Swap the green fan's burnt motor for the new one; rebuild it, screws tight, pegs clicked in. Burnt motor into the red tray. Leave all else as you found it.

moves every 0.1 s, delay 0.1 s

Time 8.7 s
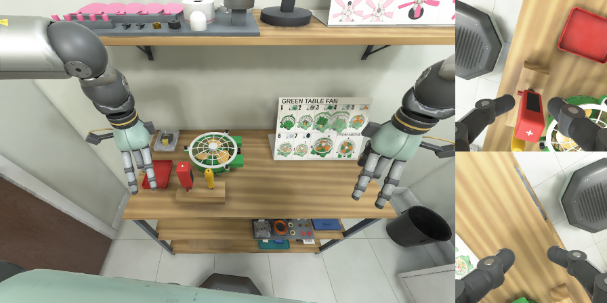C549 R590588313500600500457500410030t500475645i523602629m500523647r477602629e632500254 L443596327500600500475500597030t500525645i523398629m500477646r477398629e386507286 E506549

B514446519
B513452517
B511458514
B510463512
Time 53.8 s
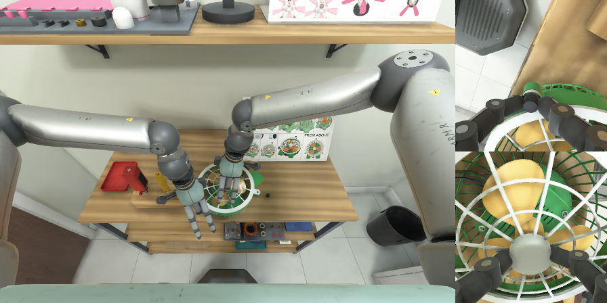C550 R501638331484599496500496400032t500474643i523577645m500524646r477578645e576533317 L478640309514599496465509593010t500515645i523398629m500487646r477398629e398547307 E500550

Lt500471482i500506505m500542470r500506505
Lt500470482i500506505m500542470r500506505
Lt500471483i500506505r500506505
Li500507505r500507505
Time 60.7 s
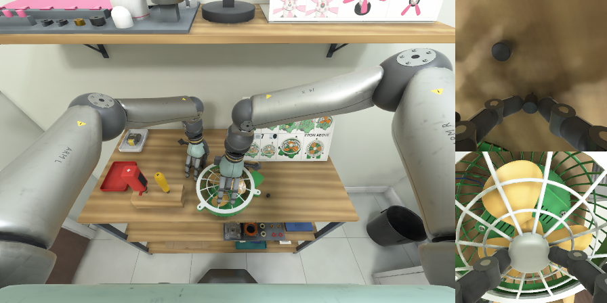C550 R501638330484599496500496400034t500472644i523578645m500523646r477577645e577533316 L472662366506599487548509587013t500516644i523422645m500485646r477422645e435554318 E500550

Lt500510500i500487493m500491500r500487493
Lt500509501i500483491r500482489
Lt500506501i500484490m500495501
Lt500502501i500488491r500489492
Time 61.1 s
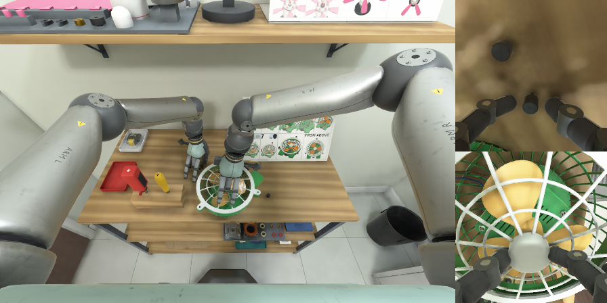C550 R501638330484599496500496400034t500472644i523578645m500523646r477577645e577533316 L472662366506599487548509587029t500524645i523405635m500477646r477406636e435554318 E500550

Li500496496r500492494
Li500497498
Lr500497497
Li500496497
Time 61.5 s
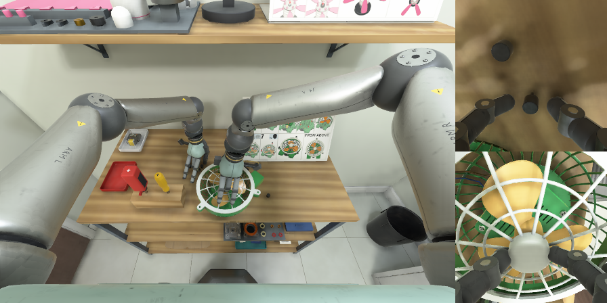C550 R501638330484599496500496400034t500472644i523578645m500523646r477577645e577533316 L472662366506599487548509587030t500525645i523403634m500477647r477399631e435554318 E500550

Li500495496
Lr500496497
R501492499 L500494499t500503500m500497500
R502480499 L500486498t500507500m500494500r500498498
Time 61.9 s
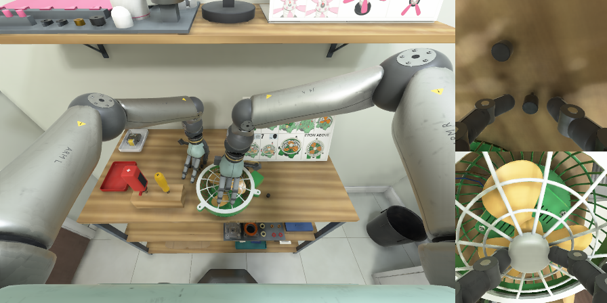C550 R501637330484599496500496400034t500472644i523578645m500523646r477577645e577533316 L472662366506599487548509587030t500525645i523398630m500477647r477399630e435554318 E500550

R513475500500499500500 L500477498m500494500
R532481500500497500500t500518494m500474490 L500471498
R548490502500496500500t500521493m500469488e538489486 L501470499
R555498503500496500500t500524491m500465484 L501477498
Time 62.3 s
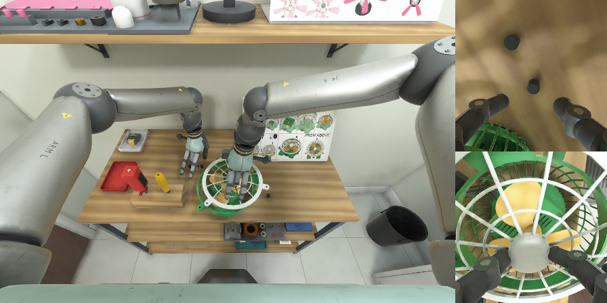C550 R514629331484599496503496400033t500472644i523578645m500523646r477577645e589526312 L472650366506599487548509587043t500531645i523398629m500471647r477397629e432546318 E500550

R555500503500496500500t500527489m500461480 L501486498
R554501503500495499500t500530487m500457477
R553501503500495499500t500533485m500454473
R553501503500496500500e532499479
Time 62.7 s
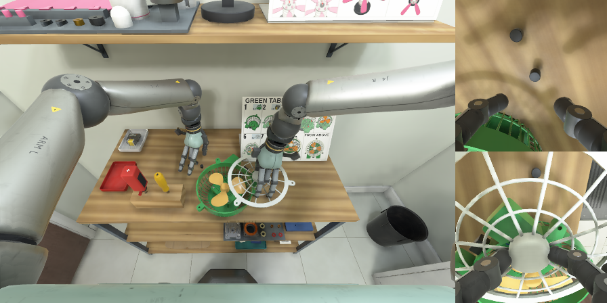C550 R534629332485599495509496401032t500473644i523578645m500523646r477577645e602526306 L472647366506599487548509587043t500531645i523398629m500470647r477397629e430544318 E500550

R554501503500496500500
R554501503501496499500e531506477
R554503503501496499500e529513478
R553508503500496499500e525514480
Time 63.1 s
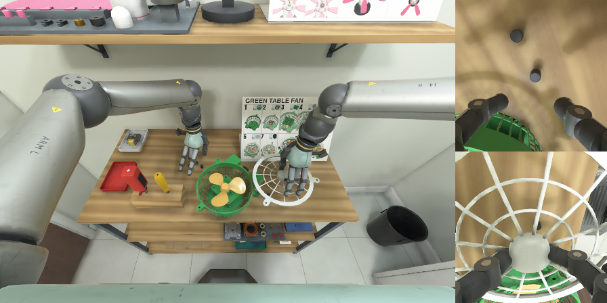C550 R560631334485599494516496401032t500473644i523578645m500523646r477577645e620528292 L472647366506599487548509587043t500531645i523398629m500470647r477397629e430544318 E500550

R550515503500496500500e520518483 L499499499
R547522502500496500500e516519486 L499499499500500499500
R546525503500496499500e513521489
R546526502500496499500e510522491
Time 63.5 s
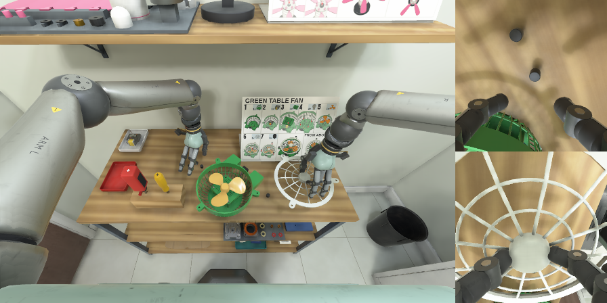C550 R579638335485599492522496402032t500473644i523578645m500523646r477577645e627534286 L472647366507599487548509587043t500531645i523398629m500470647r477397629e430544318 E500550

R546526502501496499500e508517492
R545526502501496499500e506516494
R535525502e502517499
R518525500500499500500e499516504
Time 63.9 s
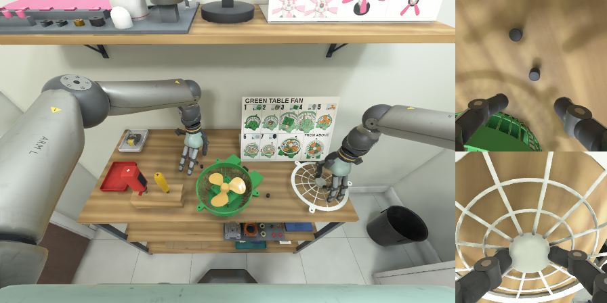C550 R599650337486599492527496404032t500473644i523578645m500523646r477577645e631542282 L472647366507599487548509587043t500531645i523398629m500470647r477397629e430544318 E500550

R505523500
R499517499t500530487m500456475
R499509499t500527489i500499501m500460479
R499503498t500524491m500464483r500499501 L499499498
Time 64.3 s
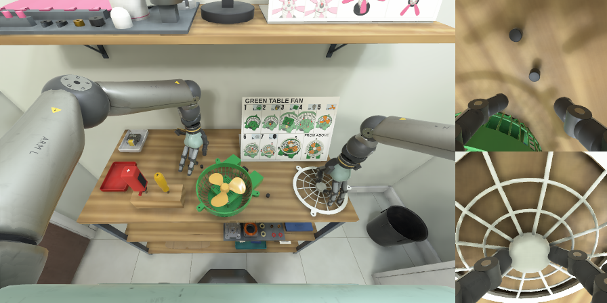C550 R602660337486599491528496404032t500473644i523578645m500523646r477577645e631548283 L472647366507599487548509587043t500531645i523398629m500470647r477397629e430544318 E500550

Rt500518494i500497501m500472489r500497501
Rt500515496i500498501m500476492r500498501
Ri500499500r500501500
Ri500502499
hold
R498499499 L498499498
